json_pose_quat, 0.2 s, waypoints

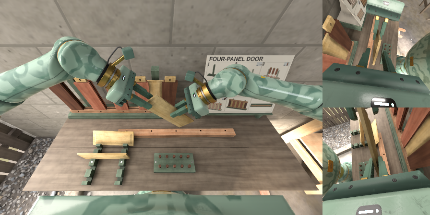R 393 -48 260, 0 71 -71, 100 0 0, 13. L 393 44 326, 1 -70 -71, -100 -1 0, 34. Base. Head 0 51. Camera 144 0 603, 62 0 -78, 0 -100 0
{"right": {"position": [0.393, -0.048, 0.260], "rotation": [0.271, -0.652, -0.655, -0.269], "gripper": 0.013}, "left": {"position": [0.393, 0.044, 0.326], "rotation": [0.268, 0.656, -0.652, 0.271], "gripper": 0.034}, "base": [0.000, 0.000, 0.000], "head": [-0.001, 0.898]}

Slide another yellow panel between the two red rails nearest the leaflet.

{"right": {"rotation": [0.272, -0.652, -0.654, -0.269], "gripper": 0.000}, "left": {"position": [0.393, 0.033, 0.315], "rotation": [0.267, 0.656, -0.652, 0.272]}, "head": [-0.004, 0.896]}
